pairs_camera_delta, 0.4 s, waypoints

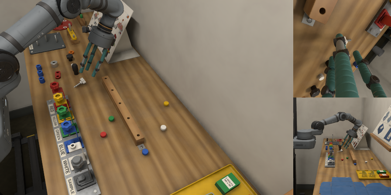R -273 -126 996, -45 82 37, 25 51 -82, 50. Base. Camera 672, 4 -73 -69

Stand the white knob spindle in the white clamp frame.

position x=-2 y=+6 z=+3 rotation rx=+0.2 ry=+0.8 rz=+0.6 | base forward=+0 left=+0 turn_left=+0.0
